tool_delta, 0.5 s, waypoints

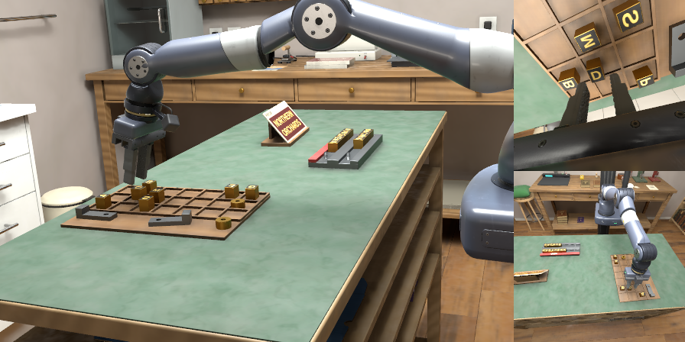R -258 327 1218, -22 97 11, -44 0 -90, 30. Base. Camera 1243, -2 26 96, 100 6 0

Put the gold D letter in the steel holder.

R507499524 B500500500
